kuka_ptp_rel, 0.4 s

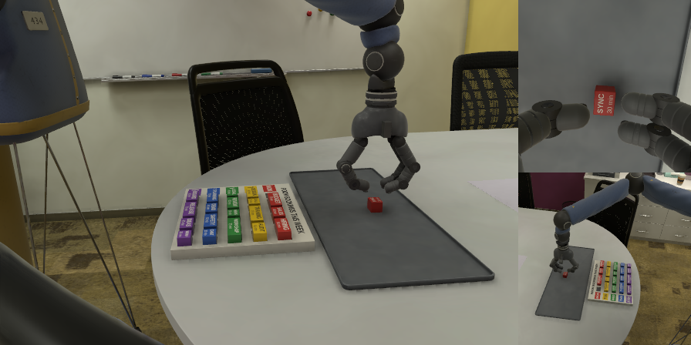R joints 97 28 -113 78 -71 10 135, 902 -207 50, -1 0 -100, 100 9 -1, 27, tips 0 -25 159, 15 25 160, -15 24 160. Torso joints 639. Base. Camera 691 -1073 359, -4 96 -29, 100 3 -3

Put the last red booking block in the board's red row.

PTP_REL {A1 -0.06, A2 -0.09, A3 -0.08, A4 -0.21, A5 0.07, A6 0.14, A7 0.33}
GRIP(27.6)
